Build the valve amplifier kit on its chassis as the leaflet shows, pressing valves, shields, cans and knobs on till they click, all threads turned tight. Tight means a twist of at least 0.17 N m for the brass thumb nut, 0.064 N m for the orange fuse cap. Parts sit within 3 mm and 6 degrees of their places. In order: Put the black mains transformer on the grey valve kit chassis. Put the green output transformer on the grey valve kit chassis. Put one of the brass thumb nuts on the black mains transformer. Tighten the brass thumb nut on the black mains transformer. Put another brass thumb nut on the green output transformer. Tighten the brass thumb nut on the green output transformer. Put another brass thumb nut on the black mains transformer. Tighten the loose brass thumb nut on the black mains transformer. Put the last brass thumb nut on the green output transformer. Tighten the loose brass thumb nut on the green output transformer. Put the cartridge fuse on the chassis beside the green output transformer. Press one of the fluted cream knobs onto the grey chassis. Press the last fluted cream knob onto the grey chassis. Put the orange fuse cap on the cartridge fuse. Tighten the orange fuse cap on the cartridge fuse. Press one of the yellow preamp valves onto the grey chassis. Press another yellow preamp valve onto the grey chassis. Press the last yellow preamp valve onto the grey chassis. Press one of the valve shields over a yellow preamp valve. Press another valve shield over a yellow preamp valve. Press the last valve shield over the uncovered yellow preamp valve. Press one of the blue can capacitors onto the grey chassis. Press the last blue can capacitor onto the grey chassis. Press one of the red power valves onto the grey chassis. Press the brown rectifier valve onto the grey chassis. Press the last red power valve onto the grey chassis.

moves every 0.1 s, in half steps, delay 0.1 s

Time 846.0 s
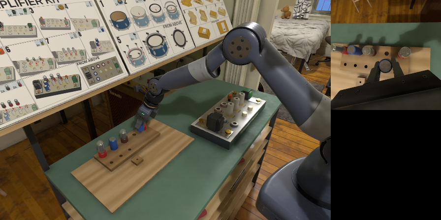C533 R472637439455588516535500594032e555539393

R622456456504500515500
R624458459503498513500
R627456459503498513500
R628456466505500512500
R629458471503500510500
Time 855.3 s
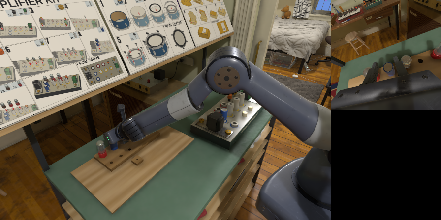C533 R442637422443557559572500569045e539549372

hold
R504510499
R504524499
R504536499
R504542499
R503538500
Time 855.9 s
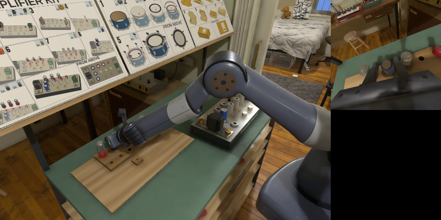C533 R443643422443557559572500569045e538552373

R502528499
R503514500
hold
hold
hold
R502498499500500500475
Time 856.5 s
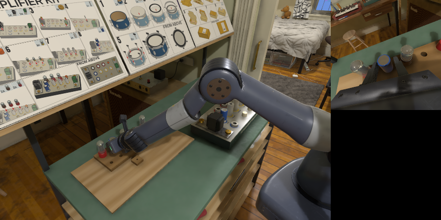C533 R443649422443557559572500569045e536556373

hold
hold
hold
hold
hold
R504492499
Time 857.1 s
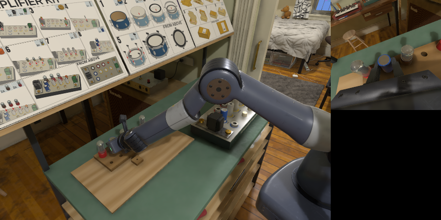C533 R443649422443557559572500569032e535557373

R504482499
R503472500
R503470500
R502474499
R502486499498502501500
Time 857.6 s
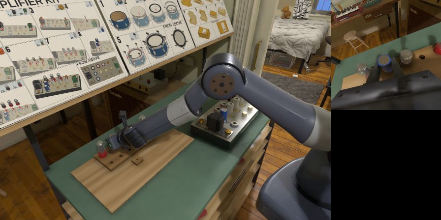C533 R443644422443557559572500569032e537553373

hold
R503498500500500500500
R503496500
hold
hold
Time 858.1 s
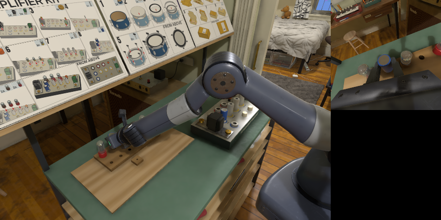C533 R443643422444558559573500569032e537552373

R506472501
R513442503500502500500
R538412508500508500500
R566402513500512500500
R593408518500518500500
R617426525500522500500
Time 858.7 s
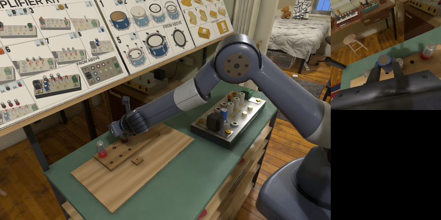C533 R450627424446557562576500565032e545539371

R630446527500526500500
R639456530500528500500
R641470528499528498500
R646476532499528498500
R643482531502528499500
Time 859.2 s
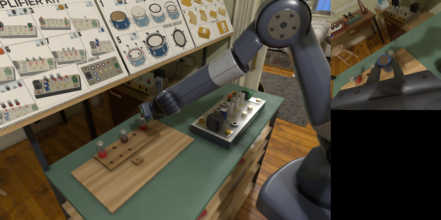C533 R484613430461558572588501547032e565520370

R646486532502530499500
R645490530500530500500
R646492529500528500500
R648494530502528499500
R645500530502528499500
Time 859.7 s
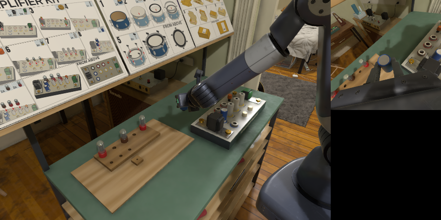C533 R522609438481558579597501523032e582510370

R645506530500528500500
R644514529500528500500
R640528527502528499500
R634544526502528499500
R610568523500522500500
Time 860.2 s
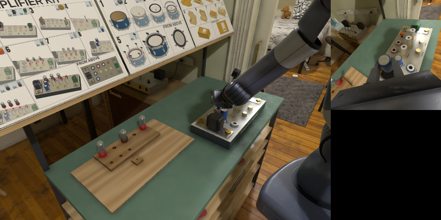C533 R564613447503557582600500496032e594506374

R587588516500516500500
R552584509500510500500
R524566504
R510542499500502500500
R503518497
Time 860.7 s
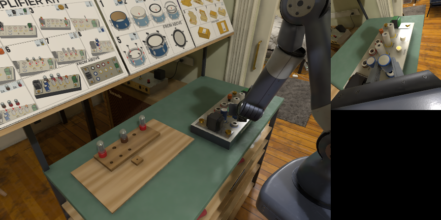C533 R579632450512557581599500486032e584515390

R502504499
hold
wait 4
R499500498
hold
hold
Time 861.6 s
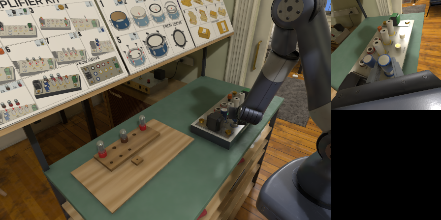C533 R579634450512557581599500485032e582517392

hold
R500500500
R499502498
R499504498
R500508500
R502510499
